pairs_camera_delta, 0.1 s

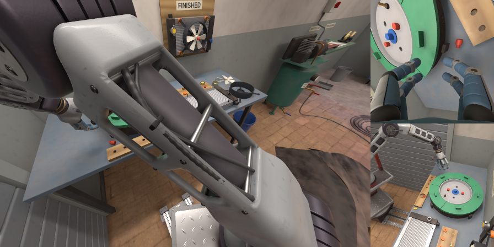R -420 -20 566, 3 24 97, -7 97 -24, 44, tips 18 -30 147, 18 30 147, -18 30 147, -18 -30 147. Base. Camera 551, 0 -69 -72

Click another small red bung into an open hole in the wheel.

position x=+7 y=+17 z=+1 rotation rx=+1.0 ry=-4.1 rz=-16.9 grip=-1 thumb thumb_x=+0 thumb_y=+0 thumb_z=+0 index index_x=+0 index_y=+0 index_z=+0 middle middle_x=+0 middle_y=+0 middle_z=+0 ring ring_x=+0 ring_y=+1 ring_z=+0 | base forward=+0 left=+0 turn_left=+0.0
